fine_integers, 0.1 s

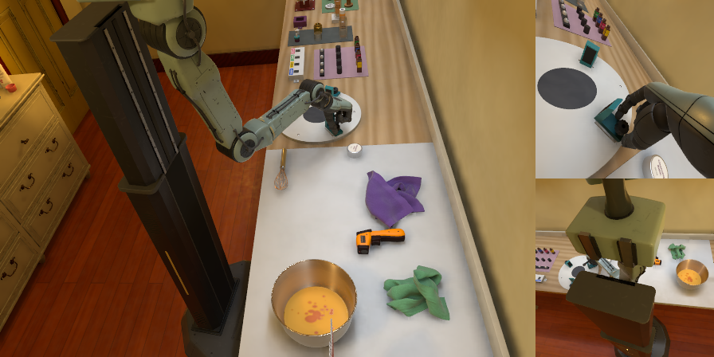R 359 484 35, 0 0 -100, 62 79 0, 10, tips 2 36 149, 37 77 151, 8 54 84, -14 50 75. Base. Camera 567 -818 1074, -27 67 -70, 96 25 -14
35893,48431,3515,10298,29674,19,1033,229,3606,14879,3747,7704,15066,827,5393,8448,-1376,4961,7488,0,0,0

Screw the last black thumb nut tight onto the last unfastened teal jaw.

35904,48435,3516,10301,29671,21,0,522,4701,14826,3594,6659,14905,827,5388,8365,-1375,4959,7413,-1,0,0
